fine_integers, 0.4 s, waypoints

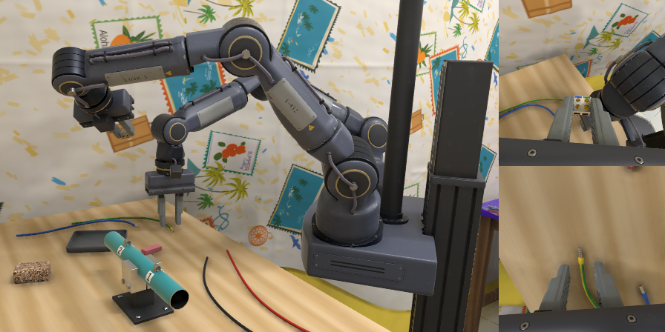R 479 199 25, 0 0 -100, 76 65 0, 28. L 551 278 250, 4 -80 -60, -95 -22 22, 19. Camera -33 1204 432, 29 -93 -23, -95 -31 3
47881,19898,2460,13077,28534,-60,2763,55085,27796,24988,18906,-13433,7165,1929

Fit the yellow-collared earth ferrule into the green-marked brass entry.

47875,19913,891,13194,28505,50,2763,55086,27809,24974,18900,-13435,7165,7
